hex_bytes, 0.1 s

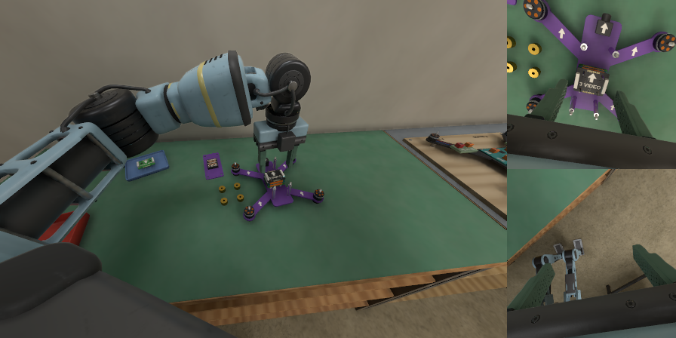R 394 179 21, 0 100 0, 95 0 -33, 110. L 59 299 330, 0 100 -1, 96 0 27, 65. Base. Head 19 44. Camera 384, 0 69 72, 100 0 0

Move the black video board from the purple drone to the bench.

8008008008008008000008027FB860800800800683800800800800800
